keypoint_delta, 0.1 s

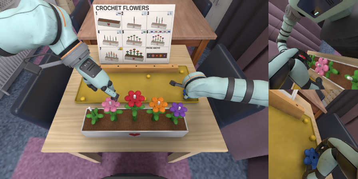R 264 506 334, 0 100 0, 66 0 75, 25, tips 13 14 90, 13 66 91, 5 37 57. L -86 297 193, 4 100 6, -87 0 49, 32, tips 13 -8 92, 13 -70 92, 5 -36 61. Base. Head 0 40. Camera 1252, 0 81 58, 100 0 0

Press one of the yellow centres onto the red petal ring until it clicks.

R484484499511500511490500488t500504499i500496499m500500498 L466509526490500495503500501t500500500i500500500m500500501 B500500500
